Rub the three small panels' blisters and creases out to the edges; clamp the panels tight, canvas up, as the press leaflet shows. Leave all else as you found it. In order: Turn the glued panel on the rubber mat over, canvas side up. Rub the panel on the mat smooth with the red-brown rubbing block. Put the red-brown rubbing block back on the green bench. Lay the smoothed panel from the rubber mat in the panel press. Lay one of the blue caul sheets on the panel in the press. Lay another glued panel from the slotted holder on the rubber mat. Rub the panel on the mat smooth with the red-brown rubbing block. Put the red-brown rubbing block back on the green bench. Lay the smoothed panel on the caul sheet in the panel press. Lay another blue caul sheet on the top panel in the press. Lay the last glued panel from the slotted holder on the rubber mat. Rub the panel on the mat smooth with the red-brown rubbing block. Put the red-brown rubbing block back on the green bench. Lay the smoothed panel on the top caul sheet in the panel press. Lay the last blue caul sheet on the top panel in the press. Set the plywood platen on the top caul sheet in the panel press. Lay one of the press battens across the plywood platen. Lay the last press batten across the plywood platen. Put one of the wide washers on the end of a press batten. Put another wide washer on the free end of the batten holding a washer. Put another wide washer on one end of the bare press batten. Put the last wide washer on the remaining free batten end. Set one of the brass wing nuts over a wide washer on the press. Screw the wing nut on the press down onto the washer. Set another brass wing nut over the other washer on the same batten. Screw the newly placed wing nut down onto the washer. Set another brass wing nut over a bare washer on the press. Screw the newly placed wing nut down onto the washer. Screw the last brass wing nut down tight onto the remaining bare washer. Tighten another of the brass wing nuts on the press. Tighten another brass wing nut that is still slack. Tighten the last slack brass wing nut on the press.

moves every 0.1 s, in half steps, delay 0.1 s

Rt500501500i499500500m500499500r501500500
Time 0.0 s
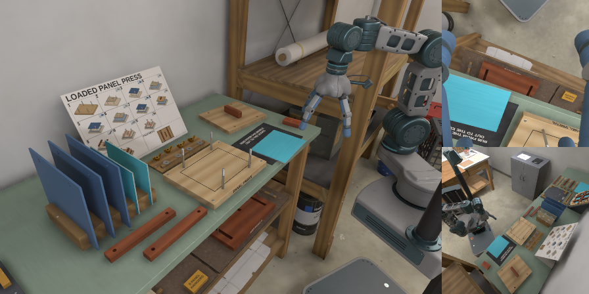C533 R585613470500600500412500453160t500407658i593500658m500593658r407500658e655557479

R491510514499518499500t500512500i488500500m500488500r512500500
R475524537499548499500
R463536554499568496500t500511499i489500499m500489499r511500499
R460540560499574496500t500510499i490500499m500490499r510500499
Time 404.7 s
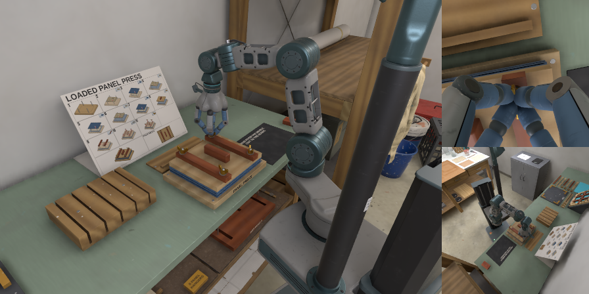C533 R492639494499600500600501491009t500486656i510500654m500514656r490500654e552559455

R499504501499520499500t499516491m495467475
R499504501500522500500t499516491m495467475
Rt499516491m495467475
Rt499516491m495467475
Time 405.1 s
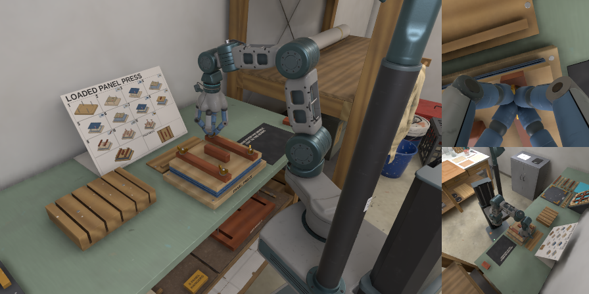C533 R492639494499600501598501481009t500486656i510500654m500514656r490500654e551559455

R499504501497504500500t499516491m495467475
Rt499516491m495467475
Rt499516491m495467475
R499504501500504500500t499516491i488500495m495467475
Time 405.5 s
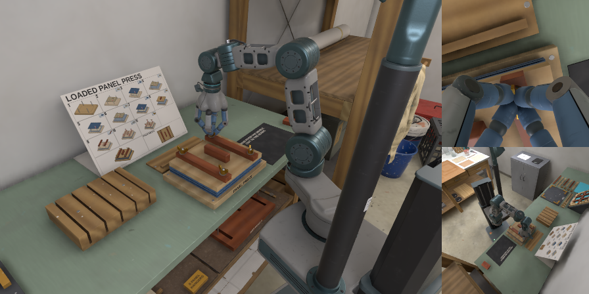C533 R492639494499600500598501481009t500486656i510500654m500514656r490500654e551559455

R499504501500514500500t499516491m495467475
R499504501499522499500t499516491m495467475
R499504501499518499500t499516490m495467474r535500467
Rt499516491m495466475
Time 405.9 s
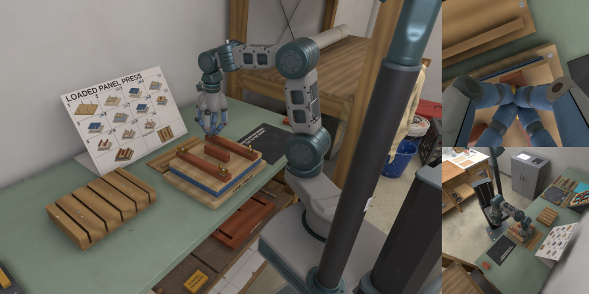C533 R492639494500600500596500472009t500486656i510500654m500514656r490500654e551559455

Rt499516491m495466475
Rt498516491m495466474
Rt498516491m495466474
R500500500500500500500t498516491m495466474
Rt498516491m495466474
Rt498516491m495466474r536500466
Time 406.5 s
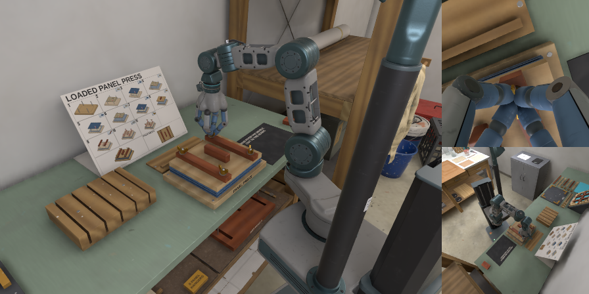C533 R492639494500600501596501472009t500486656i510500654m500514656r490500654e551559454

Rt498516491m495466474
R499500501497496500500t499510495i493500497m497478486r524500482
R499502501497478500500t500502499i499500499m499496498r504500497
R499502501497466500500t500498500i502500500m500502500r498500500
